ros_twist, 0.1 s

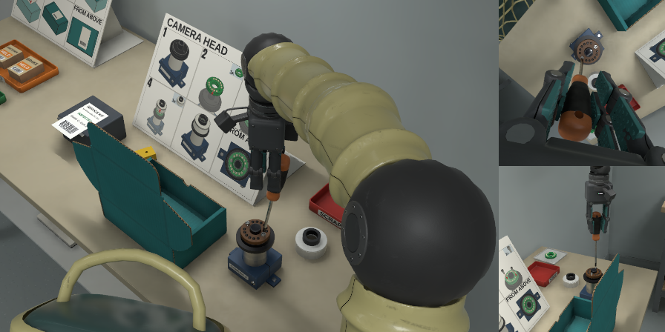R 597 177 1073, 1 0 -100, 91 41 0, 31. Camera -58 -207 1832, 60 39 -70, 54 -84 1

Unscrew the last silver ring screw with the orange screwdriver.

twist: {linear: {x: 0.001, y: 0.000, z: -0.047}, angular: {x: 0.00, y: 0.00, z: 0.00}}
gripper: {position: 0.022}
